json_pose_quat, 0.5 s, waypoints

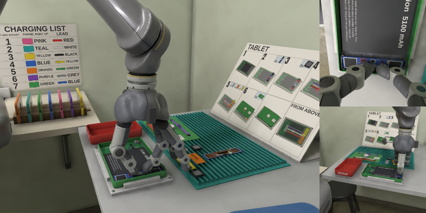R 390 -359 845, -5 1 -100, 98 -17 -6, 5, tips 0 -13 176, 30 101 174, 0 16 177, -30 100 174. Camera 146 -830 1152, 51 81 -31, 85 -53 0
{"arm": {"position": [0.390, -0.359, 0.845], "rotation": [0.021, -0.764, -0.645, 0.018], "gripper": 0.005, "thumb": [0.000, -0.013, 0.176], "index": [0.030, 0.101, 0.174], "middle": [0.000, 0.016, 0.177], "ring": [-0.030, 0.100, 0.174]}}

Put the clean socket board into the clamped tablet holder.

{"arm": {"position": [0.390, -0.356, 0.839], "rotation": [0.022, -0.764, -0.645, 0.018], "gripper": 0.000, "thumb": [0.000, -0.008, 0.174], "index": [0.030, 0.101, 0.173], "middle": [0.000, 0.010, 0.176], "ring": [-0.030, 0.101, 0.173]}}
